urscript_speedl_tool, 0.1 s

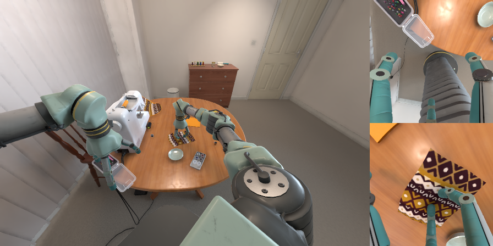R -30 598 655, -1 100 2, 38 2 -93, 91, tips 0 -112 126, 21 12 146, -21 12 146. L -242 379 265, 0 100 0, 69 0 72, 142, tips 0 82 147, 71 -41 147, -71 -41 147. Camera 613, 0 60 80, 100 0 0

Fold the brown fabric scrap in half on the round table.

speedl(in_tool([0.000, 0.000, 0.000, 0.00, 0.00, 0.00]), a=5) # right
rq_move(116) # right
set_thumb([0.000, 0.000, 0.000]) # right
set_index([-0.067, -0.038, -0.018]) # right
set_middle([0.067, -0.042, -0.017]) # right
speedl(in_tool([0.000, 0.000, 0.000, 0.00, 0.00, 0.00]), a=5) # left
rq_move(0) # left
set_thumb([0.000, 0.000, 0.000]) # left
set_index([0.000, 0.000, 0.000]) # left
set_middle([0.000, 0.000, 0.000]) # left
